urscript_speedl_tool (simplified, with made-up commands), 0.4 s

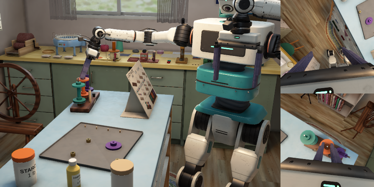R -321 499 1777, -37 92 -9, -23 0 97, 25. L 332 318 1093, 0 100 0, -81 0 59, 128. Base. Camera 1419, 0 32 95, 100 -1 0

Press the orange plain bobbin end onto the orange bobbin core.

right: speedl(in_tool([-0.021, -0.006, 0.036, 0.02, -0.02, 0.01]), a=5)
right: rq_move(255)
left: speedl(in_tool([0.000, 0.000, 0.000, 0.00, 0.00, 0.00]), a=5)
left: rq_move(0)
set_base([0.000, 0.000, 0.000])
